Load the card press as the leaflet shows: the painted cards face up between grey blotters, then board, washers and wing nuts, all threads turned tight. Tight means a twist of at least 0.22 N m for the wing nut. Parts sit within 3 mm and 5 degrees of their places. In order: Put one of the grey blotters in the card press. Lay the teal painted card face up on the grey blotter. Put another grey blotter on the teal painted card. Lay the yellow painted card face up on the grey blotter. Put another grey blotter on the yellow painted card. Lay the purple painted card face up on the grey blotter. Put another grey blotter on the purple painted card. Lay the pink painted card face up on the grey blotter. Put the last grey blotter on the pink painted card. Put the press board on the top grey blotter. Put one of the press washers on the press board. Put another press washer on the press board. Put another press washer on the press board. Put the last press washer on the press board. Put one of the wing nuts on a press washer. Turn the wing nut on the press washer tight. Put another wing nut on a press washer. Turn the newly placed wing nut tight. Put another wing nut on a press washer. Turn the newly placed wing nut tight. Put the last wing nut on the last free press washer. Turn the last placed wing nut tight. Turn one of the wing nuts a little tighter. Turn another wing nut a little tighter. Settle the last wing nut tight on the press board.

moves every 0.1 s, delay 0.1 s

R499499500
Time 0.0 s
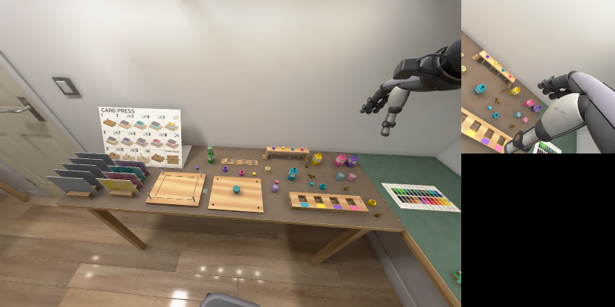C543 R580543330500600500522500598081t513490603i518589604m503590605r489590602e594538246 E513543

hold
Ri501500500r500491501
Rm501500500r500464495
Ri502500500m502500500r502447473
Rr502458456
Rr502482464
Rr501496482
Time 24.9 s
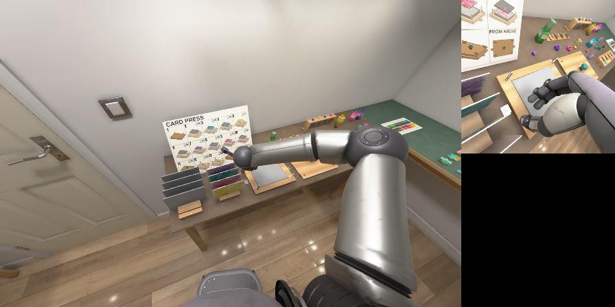C549 R513635350480598503568512573018t513524605i520555605m505555605r492534555e565552302 E495549

R460491505504448490500e491494502
R460491505504448490500e489496503
R461492504504450491500
R463494503504453492500
R469499503503460493500
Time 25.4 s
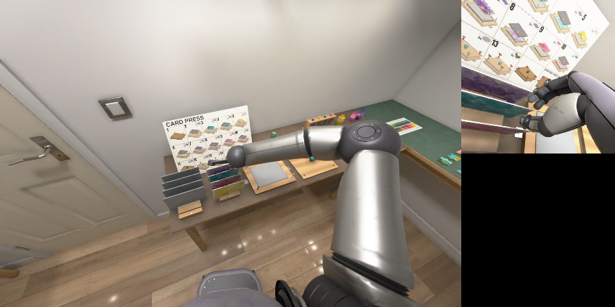C549 R498632352492600498506502600018t513524605i520555605m505555605r492534555e560550303 E495549

R476506502503469495500
R485514501502480496500
R492518500
R497515500
R499509499500499500500
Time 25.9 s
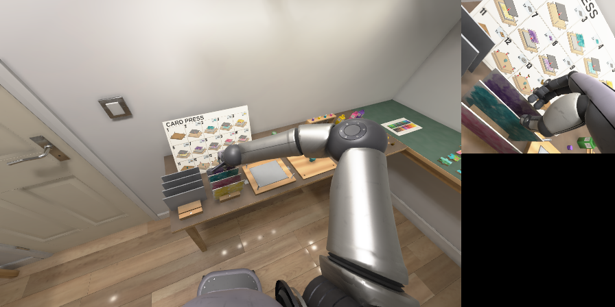C549 R489635353500600500466500594018t513524605i520555605m505555605r492534555e556550305 E495549

hold
hold
hold
hold
R499507500
R499515500
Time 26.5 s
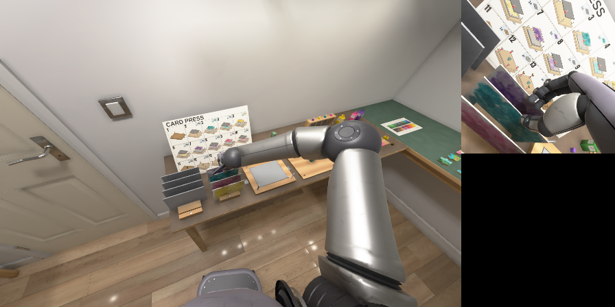C549 R489637353500600500465500594018t513524605i520555605m505555605r492534555e556552306 E495549

R500521500
R500521499
R500515499
hold
R499503499
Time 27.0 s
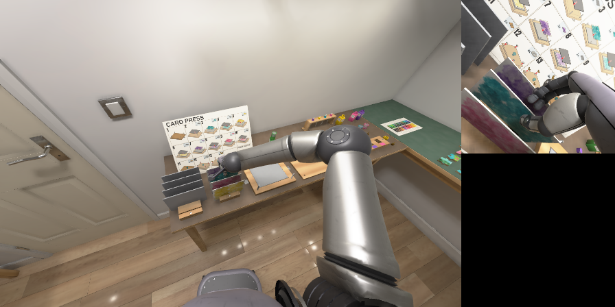C549 R489644353500600500466500594018t513524605i520555605m505555605r492534555e554556307 E495549

Rt500505500i500496500m500496500
Rt500506500i500495500m500495500
Rt500506500i500495500m500495500
Rt500505500i500495500m500495500
Rt500505500i500495500m500495500
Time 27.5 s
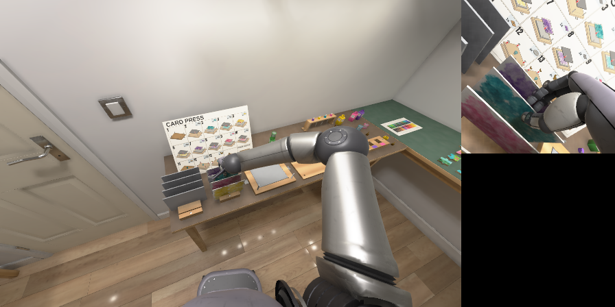C549 R489645353500600500466500594009t513529605i520550605m505550605r492534555e554557307 E495549

Rt500505500i500494500m500495500
Rt500505500i500494500m500495500
Rt500505498i500497499m500498499
Rt501514494i498494497m500495497r500500498
Rt502522489i497491495m499492494
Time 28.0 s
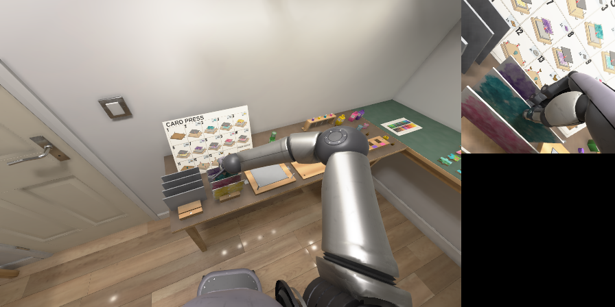C549 R489644353500600500466500594000t513533605i520544606m505545606r492534555e554556308 E495549

Rt503522489i497490495m499491494r500500497
Rt503521490i498489495m499490495
Rr500500498
R499498499r500500498
R499490499r500500498e505497498
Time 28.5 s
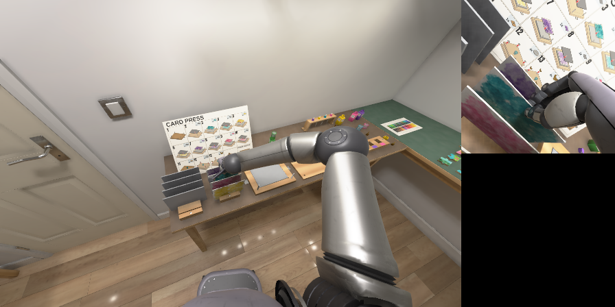C549 R489645353500600500465500594000t513536604i520544605m505545605r492534552e554557307 E495549

R499479499
R500461499r500500498
R500445499
R501432499500502501500
R503427499499505502500m499490494r500501499
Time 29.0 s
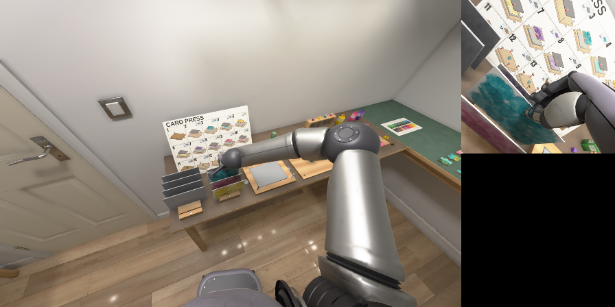C549 R489636353500600500466500594000t513536604i520544605m505545605r492534549e556551305 E495549

R512434499498516506500e520470478
R522447499496528511500
R531463499495540515500r500501499
R536475499494546517500
R538483499493549518500
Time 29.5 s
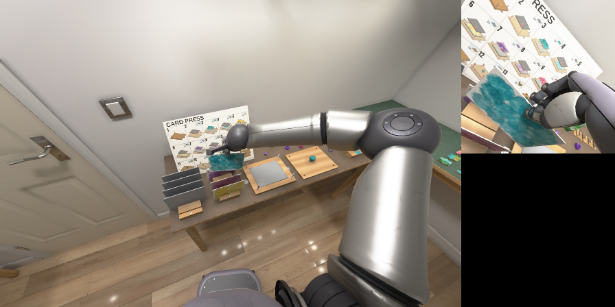C549 R495612353490600498489501599000t513536604i520544605m503544604r492535548e564540297 E495549

R539487498493550518500
R539489498493551518500
R539489498493551518500
R538492499493551518500
R538496499493551518500
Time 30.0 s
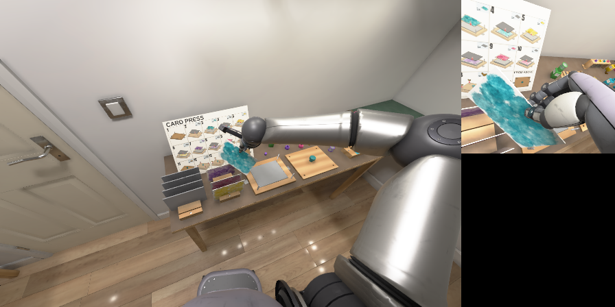C549 R509607353466594504551515585000t513536604i520544605m503544604r492535547e572539292 E495549

R537503500493551518500
R536510502493551518500
R535517504493551519500
R534524505493551519500
R533530506493551518500
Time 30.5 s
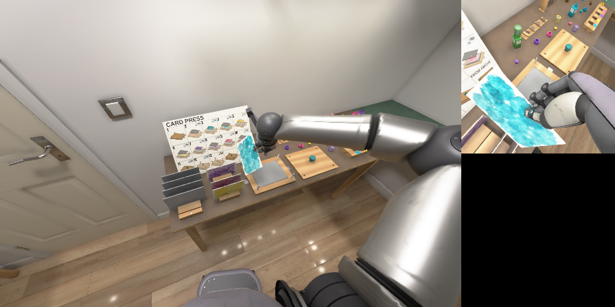C549 R523608354452585524586539533000t513536604i520544605m503544604r492535547e578541288 E495549

R532534507493551518500
R531537508493551518500
R531537508494551518500t502520491i497488495r500501499
R531538508494551518500
R531537508494550518500
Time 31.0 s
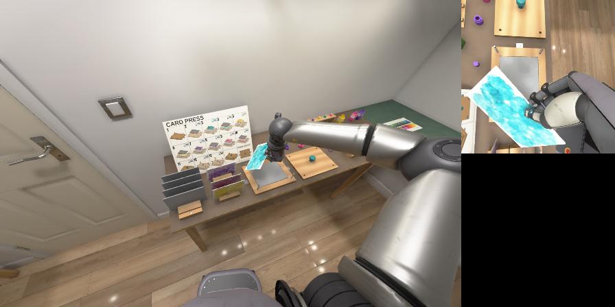C549 R536620358457576548574561471000t512536604i520544605m503544604r492536547e581548290 E495549

R528535507494546516500
R524533507495540514500
R516531504496528510500
R509528502498516506500
R503519500
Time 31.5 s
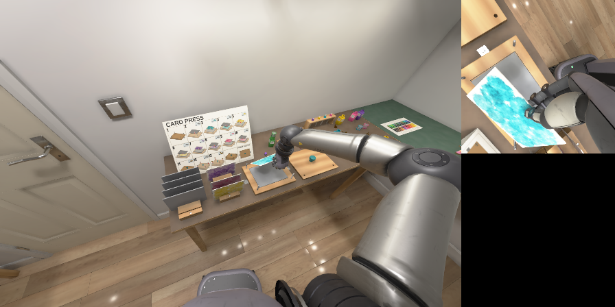C549 R547634362474573563531568434000t512535604i519544605m503544604r492536546e583556291 E495549

hold
R499503499
hold
hold
hold
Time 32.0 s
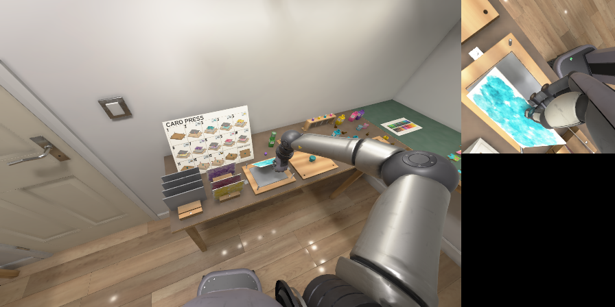C549 R548639362476573564525568431000t512535604i519544605m503544604r492536546e583558292 E495549

R499507499500500499500
R499515499499501497500
R500522498499501496500
R500523498499501496500
R500519498499500497500
R499513499t501516493i498491496m501492496
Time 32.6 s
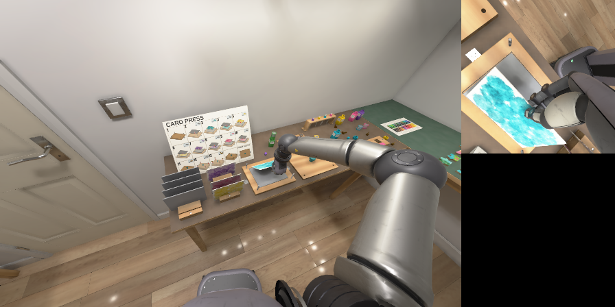C549 R549645362479574564526567431000t512535604i519544605m503544604r492536546e581560294 E495549

R499508499t500505498i500497499m501497499
Rt500499500i500501500m500501500
Rt500498500i500502500m499502500
Rt500497500i500503500m499503500
Rt500496500i500504500m499504500
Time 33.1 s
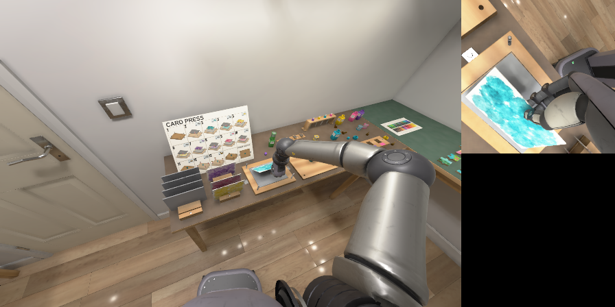C549 R549649362480575563527566430000t512533604i519546606m503546605r492536546e580561296 E495549

Rt501492500i500508500m500508500r500499504
Rm501506500r500497505
Ri501505500m502504500r500498506
Ri501502500r500499505
R499499499501500501500t500499500m501501500
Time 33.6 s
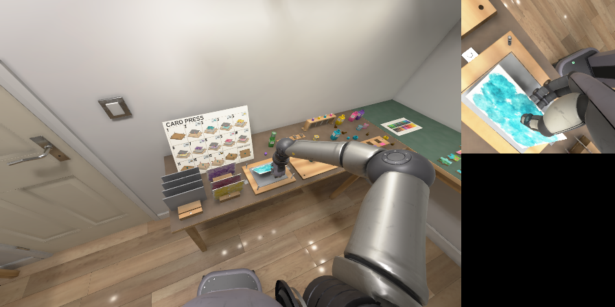C549 R549649362480575563528566430016t512525604i519554605m504553605r492534551e580561296 E495549

R500498497504500502500r500500502
R501497495508500504500e515503488
R502500494508500504500r500500501
R502504492505500504500
R502510491501500503500
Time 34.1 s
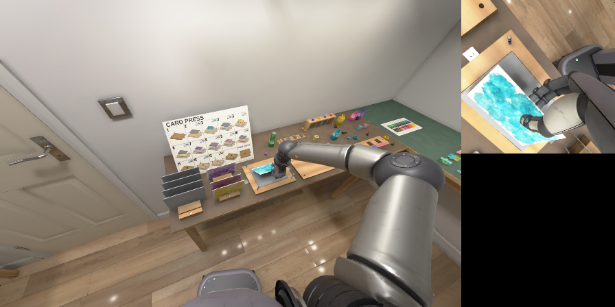C549 R549648361478571567525571434017t513525604i520555605m505554605r492534555e583562293 E495549

R503516489498500501500
R503520490493500499500
R503523491489500497500
R502523494484500494500
R500522497480500493500
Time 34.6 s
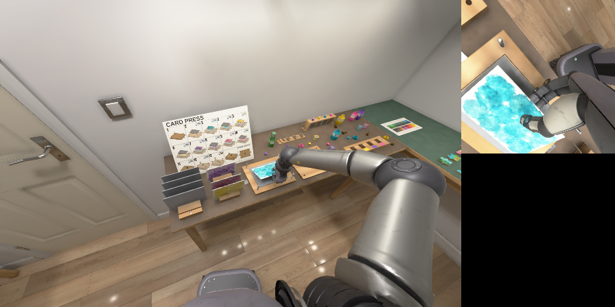C549 R550654358477573565525569432018t513525604i520555605m505554605r492534555e583564293 E495549

R499517500477500492500
R498513500477500492500
R498508499480500493500
R499504496485500495500
R501499492491500497500
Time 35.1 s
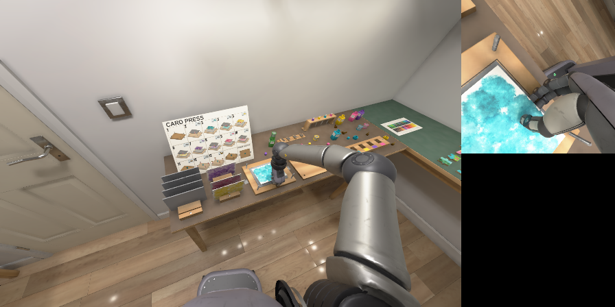C549 R551662356485590542530544416018t513525604i520555605m505555605r492534555e572570302 E495549

R503497487
R504495485
R504495486
R502496489
hold
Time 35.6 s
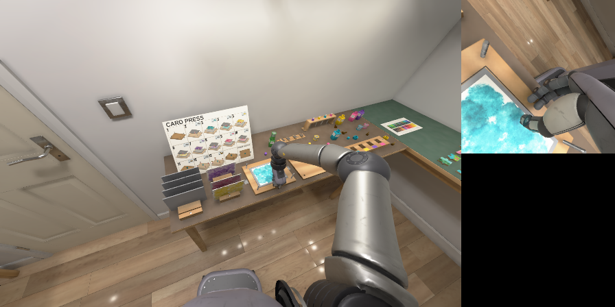C549 R552662352487593534531537412017t513525604i520555605m505554605r492534555e572570302 E495549

hold
hold
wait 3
R501499500
hold
hold
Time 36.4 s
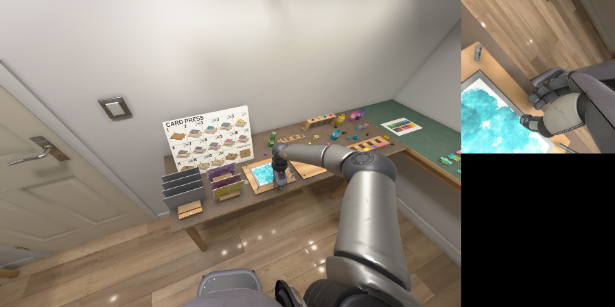C549 R553661351487593534531537412017t513525604i520555605m505554605r492534555e573569301 E495549

hold
hold
R500490497
R499480494500499499500
R494465490501494498500
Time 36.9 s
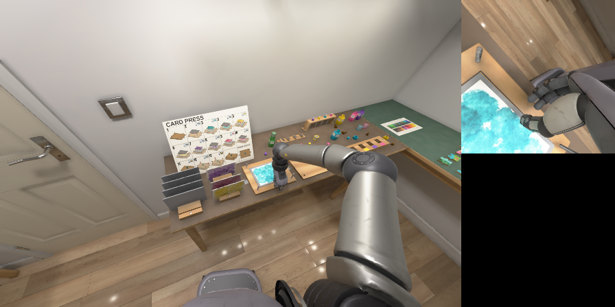C549 R553660350487593534531537412017t513525604i520555605m505554605r492534555e573569301 E495549

R486455486501486497500
R471457484502473495500
R456465484502461493500
R445474485503452491500
R440478486503448491500
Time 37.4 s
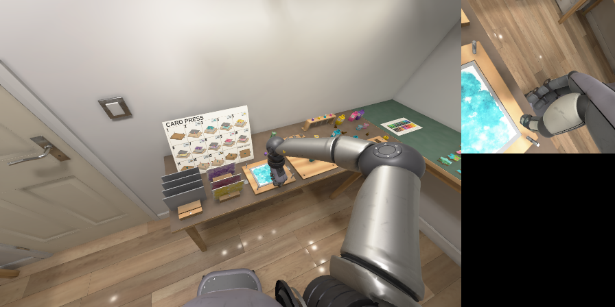C549 R544646346483593532557536426017t513525604i520555605m505554605r492534555e575559299 E495549

R438479485503447491500
R438480485503446491500
R438480484503446490500
R438481485503446490500
R437482485503447490500
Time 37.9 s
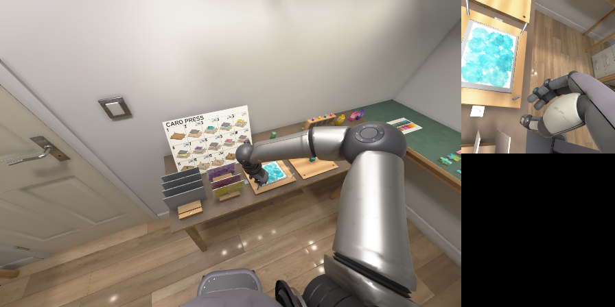C549 R520638340476595521595528485017t513525604i520555605m505554605r492534555e563550303 E495549

R437483486503447490500
R436485486503447491500
R436486486503446491500
R436488486503446491500
R436490486503446491500
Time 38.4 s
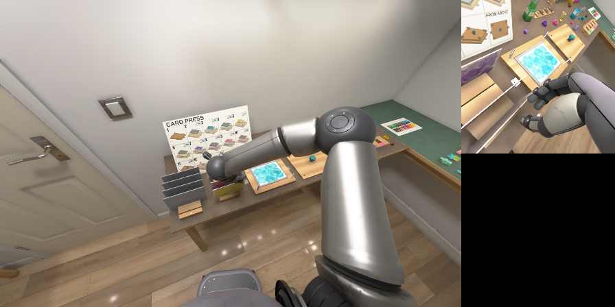C549 R496632334478597508584515553017t513525604i520555605m505554605r492534555e547544305 E495549

R435491486503447491500
R435491486504447491500
R435492486504447491500
R436492486504446491500
R438492486503448491500
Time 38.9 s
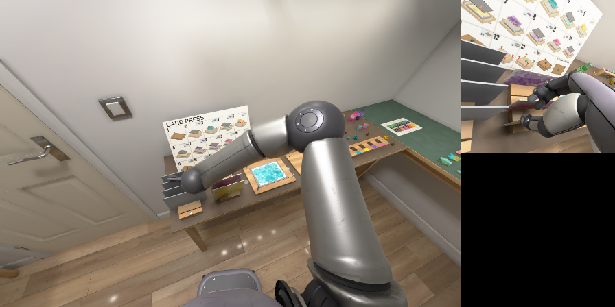C549 R472629329488599500529504596017t513525604i520555605m505554605r492534555e532540304 E495549

R441493487503450491500
R450499489503458493500
R461506492502467494500e482510501
R476514495501479497500
R487519497
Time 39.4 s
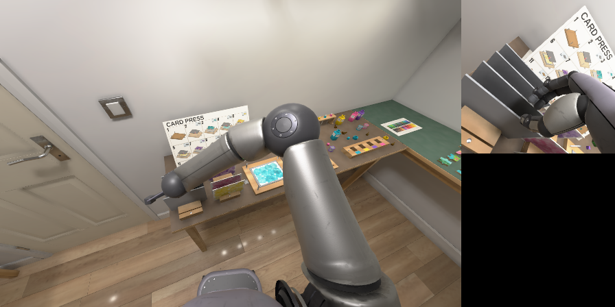C549 R452629325500600500471500596017t513525604i520555605m505554605r492534555e522541302 E495549

R495516498
hold
hold
hold
hold
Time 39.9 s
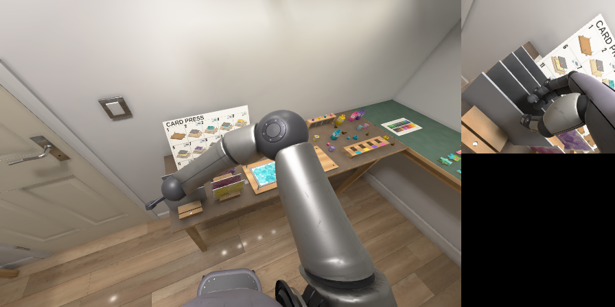C549 R450633324500600500465500594017t513525604i520555605m505554605r492534555e520545304 E495549

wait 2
R501507501
R502514503501501500500
R502520503
R501521502
R501515500
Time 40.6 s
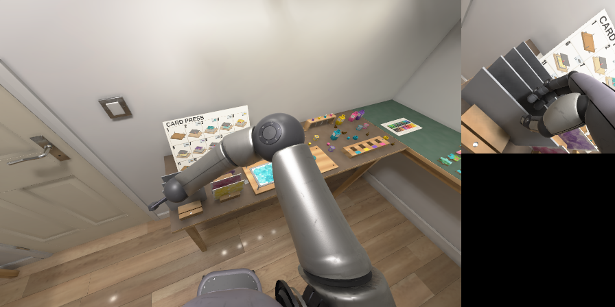C549 R451637325500600500466500594017t513525604i520555605m505554605r492534555e519547304 E495549

hold
R500503499
Rt500504500i500496500m501497500
Ri500495500m501496500
Rt500504500i500494500m500496500
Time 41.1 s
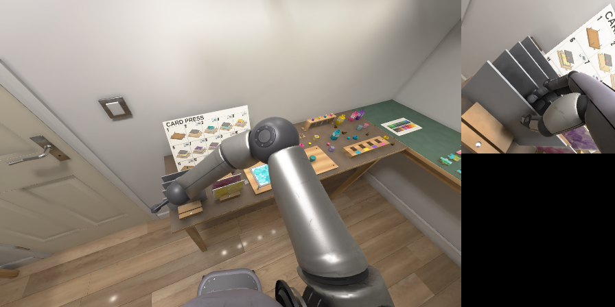C549 R451641325500600501466500594014t513526604i520553606m505553605r492534555e518549305 E495549

Rt500504500i500494500m500496500
Rt500504500i500494500m500496500
Rt500504500i500494500m500496500
Rt500504500i500495499m500495500
Rt500499500i500498499m500495500
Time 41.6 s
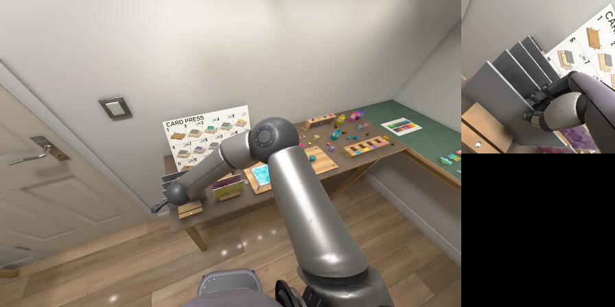C549 R451641325500600501466499594002t513531605i521545606m505547605r492534555e518549305 E495549

Rt500501499i499497499m500499500
Rt501510496i498494498m500498498r500500499
Rt502519493i497491497m499495497r500500497
Rt503524490i497488495m499492495
Rt503522490
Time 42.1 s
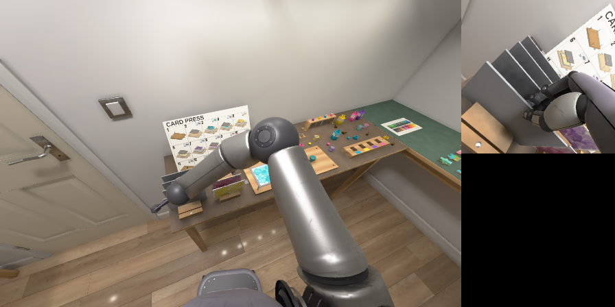C549 R451641325500600501466499594000t513533604i520544606m505544605r492534554e518549305 E495549

Rt502521491i495487494r500500498
Rr500500498
Rr500500498
hold
Ri502486494r500500498
hold
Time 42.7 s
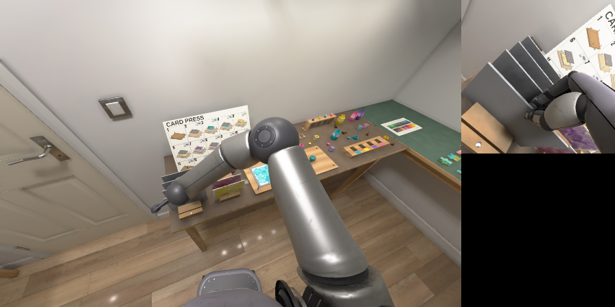C549 R451641325500600501466499594000t511533604i514543605m505544604r492534550e518549305 E495549

R500498500
R500490500r500501498
R500479500
R500461499
R499446499
R499433498r500501499e521464487
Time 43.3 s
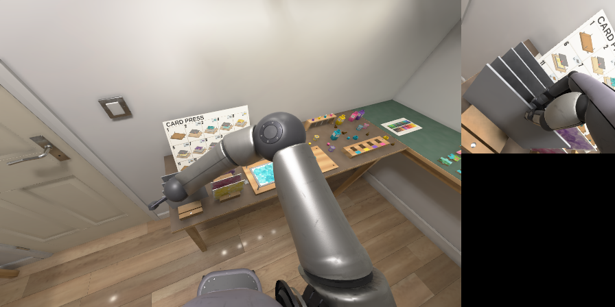C549 R451634325500600501466499594000t511533604i515543605m505544604r492535547e519546304 E495549

R500426499499500500500
R505423500499504501500
R513426502498510503500
R528439506497522508500
R543455510495534513500
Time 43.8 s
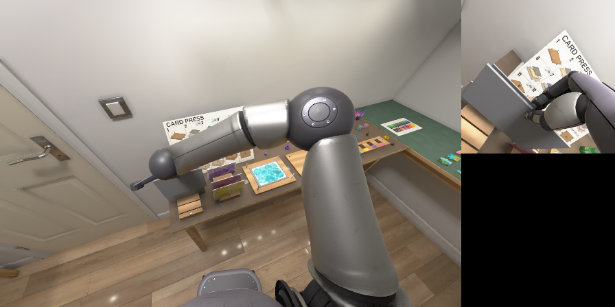C549 R453606326498600500471500596000t511533604i515543605m505544604r492536546e528532298 E495549

R555469514494543516500t503521490i501485493
R561477515493548518500
R563480515493550518500t502521490i500487494
R563482514493551518500i498493497m499490495
R562483514494551518500i498495498
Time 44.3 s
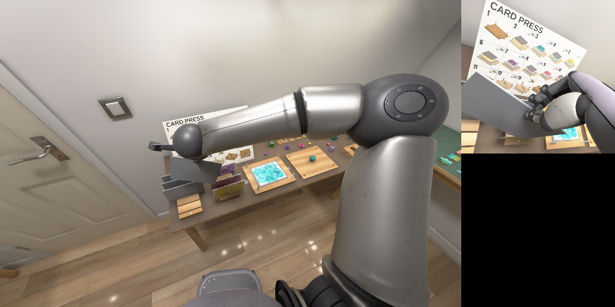C549 R473594331475597499528508596000t511534604i521541605m505545605r492536546e546526293 E495549

R562485515494551518500
R561491515494551518500t503520491i498492497m499489494
R561499516493550518500
R560509517493550518500
R559518519493550518500
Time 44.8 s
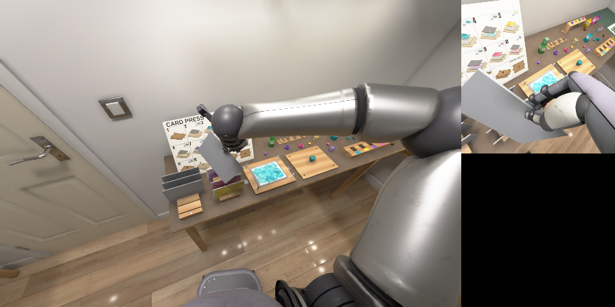C549 R496590338456588515577529557000t511534604i521543606m507546605r492536546e562527288 E495549

R557529521493550518500
R556538522493550518500t504520491m497488493
R554545522494550517500
R553548522494549517500
R552550523494548516500
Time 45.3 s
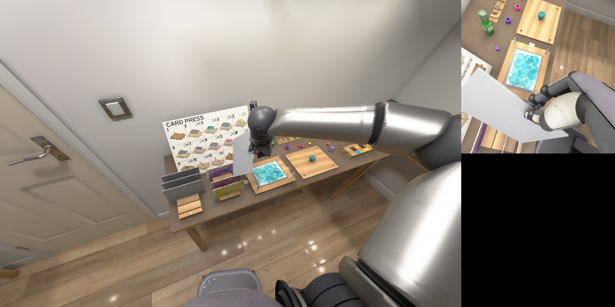C549 R519602347453579538585553496000t512534604i521543606m508545605r492536546e574534287 E495549

R552551523494548517500
R552551523494548517500
R551550523494547517500
R547547521495543515500
R540544518495538513500
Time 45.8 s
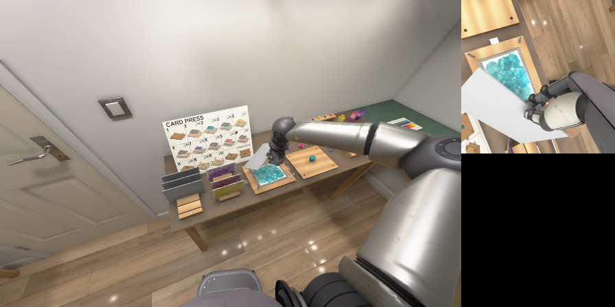C549 R539622357466574558551567445000t512534604i521543606m508545605r492536546e581546289 E495549

R527538512497526509500t504520491m496487493
R515531506498515505500
R506520502
hold
R500504499
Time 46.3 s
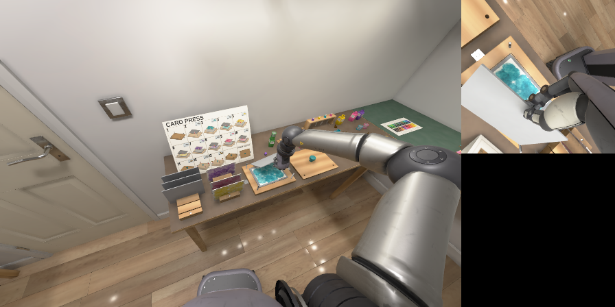C549 R549635362476574564526568431000t513534604i521543606m508544604r492536546e582554291 E495549

hold
hold
R499499499
hold
hold
hold
R498498499
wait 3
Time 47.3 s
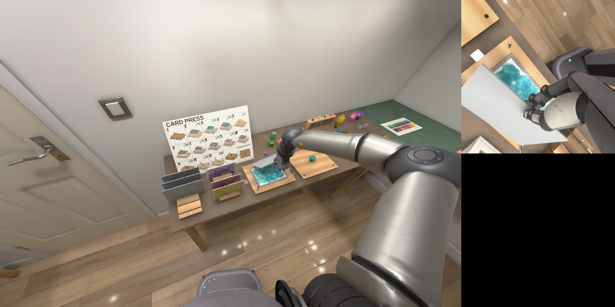C549 R549636362477573564526568431000t513534604i521543606m508544604r492536546e582555292 E495549

R499499500
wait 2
R500507497499502502500
R500515494498504503500t504520491
R501522492497505504500
R501524491497505504500
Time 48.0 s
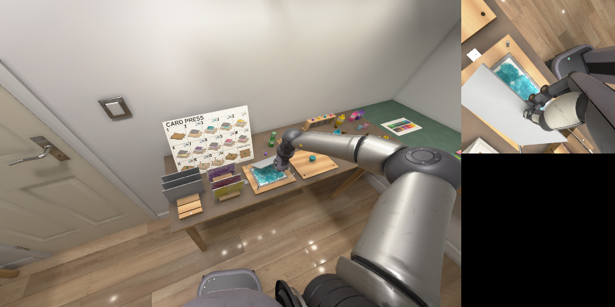C549 R549638361477574563523567430000t513534604i521543606m508544604r492536546e582556292 E495549

R501520493498504504500
R500514495t503516494i498494498m497491495
R500508497t501505498i499498499m499497498
Rt500499500i500501500m500501500
Rt500498500i500503501m501502500
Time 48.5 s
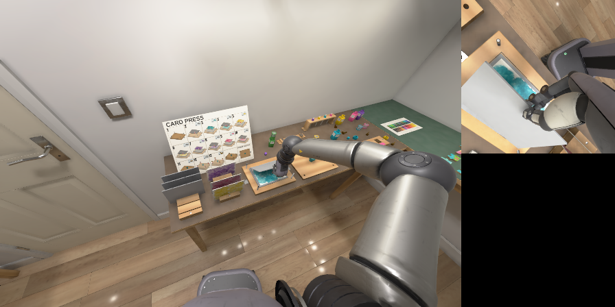C549 R549645359476574563517567427000t514533604i521544606m507545605r492536546e583559292 E495549

Rt500497500i500504501m501503500
Rt500496500i500504500m501504500
Rt500492500i499509499m500508500r500499504
Rt499495500m498507500r500498506
Ri499506498r500498507
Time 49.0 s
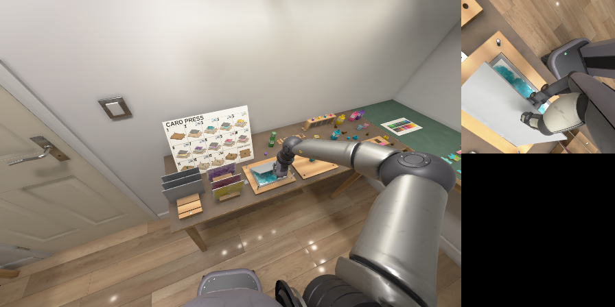C549 R549645359476574563517567427013t513526604i521550607m508552605r492535549e583559292 E495549

hold
Rt500499500m499500500r500500503
R499498498504499500500
R500498496509498500500
R500501493509496500500
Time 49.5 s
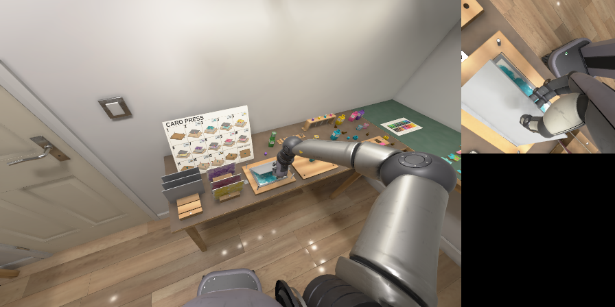C549 R549645359476573564517568429018t513524604i520554605m506555605r492534555e583559292 E495549

R501506491507496498500
R502513489503495497500
R503520487500496495500
R503525487495497495500
R503528489490498494500
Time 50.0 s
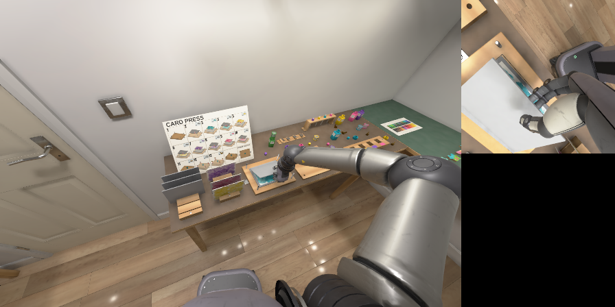C549 R550649355475570567523572434018t513524604i520555605m506555605r492534555e586559290 E495549

R502527493485499493500
R501525496480500492500
R499521499478500491500
R498516500477500491500
R498510498480500493500
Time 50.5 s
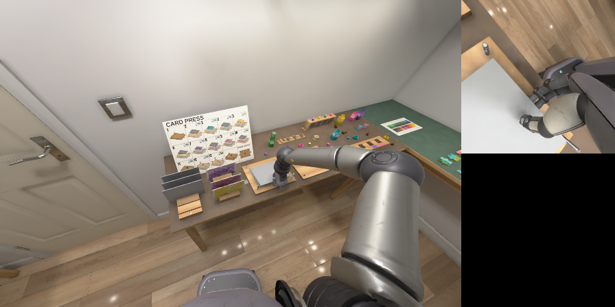C549 R552660353482585550530553421018t513524604i520555605m506555605r492534555e578564297 E495549

R499505494485499495500
R498503493491494497500
R496502495496489498500
R494501500
R494500506500493500500
